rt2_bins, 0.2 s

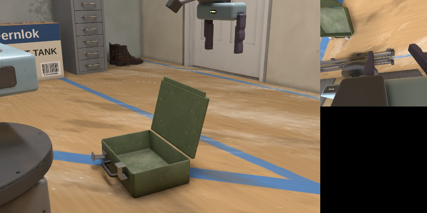R 511 -277 469, 0 0 -100, 0 -100 0, 72. Camera -33 -802 559, 58 76 -30, 79 -61 -1

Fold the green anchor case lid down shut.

0 128 128 128 128 128 128 89
